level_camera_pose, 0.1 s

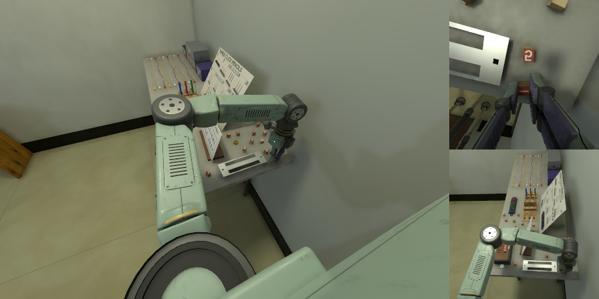R 215 538 436, 0 100 0, 80 0 60, 15. Base. Camera 1345, 0 75 66, 100 0 0
R554634359500600500580500560015 B500500500

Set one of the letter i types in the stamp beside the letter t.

R554632359500600500580500560000
